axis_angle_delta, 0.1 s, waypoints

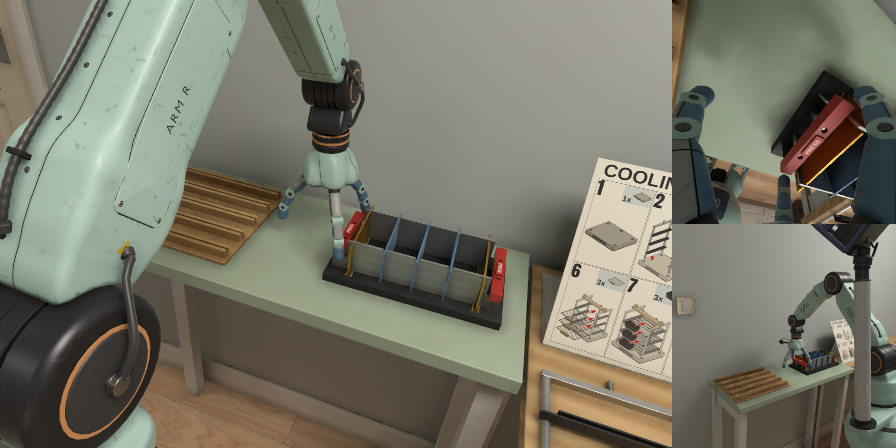R 485 -46 35, -1 -6 -100, -1 -100 6, 142, tips 0 -88 143, 76 44 143, -77 44 143. Base. Camera -199 -252 528, 79 22 -57, 32 -94 8

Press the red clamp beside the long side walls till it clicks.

position: 0.0 0.3 1.0; thumb: 0.0 0.0 0.0; index: -0.1 -0.1 0.0; middle: 0.0 0.0 0.0
base: 0.0 0.0 0.0
